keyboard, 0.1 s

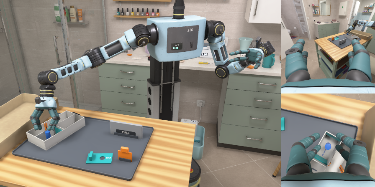R -428 586 887, -3 85 -53, -100 0 5, 39, tips 19 -28 131, 19 28 131, -19 28 131, -19 -28 131. L 498 366 1122, -78 7 -63, -63 0 78, 112, tips 19 66 131, 19 -66 131, -19 -66 131, -19 66 131. Base. Camera 687, 0 43 90, 100 1 0

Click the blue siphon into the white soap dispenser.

R> f1 x7 thumb 0 6 0 index 0 -3 0 middle 0 -5 0 ring 0 5 0
